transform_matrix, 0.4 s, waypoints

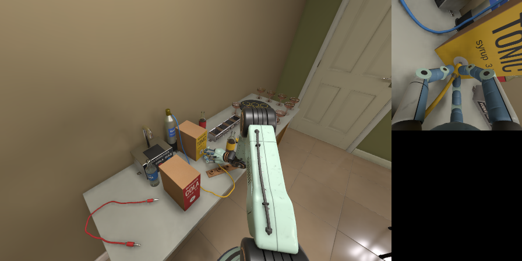R 525 -308 56, 88 21 -43, 41 -79 45, 11, tips 0 -15 144, 10 6 143, -12 6 144. Base. Head -38 38. Camera 37 157 772, 62 -49 -62, -62 -79 0
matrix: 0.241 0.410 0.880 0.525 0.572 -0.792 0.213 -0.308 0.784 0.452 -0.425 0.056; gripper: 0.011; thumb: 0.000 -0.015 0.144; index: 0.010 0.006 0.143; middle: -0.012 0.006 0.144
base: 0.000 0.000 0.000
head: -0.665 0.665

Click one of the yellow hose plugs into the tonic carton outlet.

matrix: 0.243 0.411 0.878 0.538 0.573 -0.792 0.212 -0.305 0.783 0.452 -0.428 0.055; gripper: 0.000; thumb: 0.000 0.003 0.134; index: -0.010 -0.005 0.130; middle: 0.010 -0.008 0.127
base: 0.000 0.000 -0.001
